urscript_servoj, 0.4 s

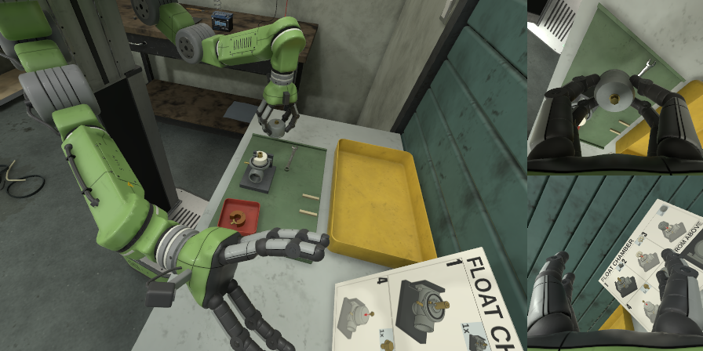R joints 25 -33 95 23 124 -32 36, 671 -357 293, 99 -1 11, 9 -59 -80, 126, tips 18 -74 147, 18 74 147, -18 74 147, -18 -74 147. L joints -7 -34 86 60 122 145 -6, 438 157 133, 1 0 -100, 71 71 1, 40, tips 19 27 146, 18 -29 146, -18 -29 146, -18 28 146. Torso joints 734. Base. Camera 657 -460 591, -26 64 -72, 90 43 7
servoj([0.4340, -0.5710, 1.6505, 0.3938, 2.1666, -0.5519, 0.6269]) # right
rq_move(0) # right
set_thumb([0.018, -0.074, 0.147]) # right
set_index([0.018, 0.074, 0.147]) # right
set_middle([-0.018, 0.074, 0.147]) # right
set_ring([-0.018, -0.074, 0.147]) # right
servoj([-0.1139, -0.5970, 1.4955, 1.0535, 2.1363, 2.5236, -0.1025]) # left
rq_move(174) # left
set_thumb([0.019, 0.027, 0.146]) # left
set_index([0.018, -0.029, 0.146]) # left
set_middle([-0.018, -0.029, 0.146]) # left
set_ring([-0.018, 0.028, 0.146]) # left
set_torso([0.734])
set_base([0.000, 0.000, 0.0000])

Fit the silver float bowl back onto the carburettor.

servoj([0.4338, -0.5687, 1.6446, 0.3952, 2.1703, -0.5525, 0.6229]) # right
servoj([-0.3218, -0.4251, 1.4133, 1.0502, 1.9292, 2.7717, 0.5438]) # left
rq_move(204) # left
set_thumb([0.018, 0.011, 0.141]) # left
set_index([0.018, -0.006, 0.139]) # left
set_middle([-0.018, -0.005, 0.139]) # left
set_ring([-0.018, 0.006, 0.139]) # left
set_torso([0.736])
set_base([0.000, 0.000, 0.0001])
